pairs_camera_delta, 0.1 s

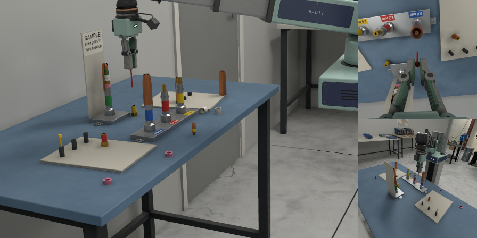R -140 -162 1686, 4 96 29, -53 27 -81, 8. Camera 1388, -5 -95 -29

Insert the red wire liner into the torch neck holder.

position x=+53 y=-25 z=+29 rotation rx=+0.1 ry=+0.0 rz=-0.2 grip=-8
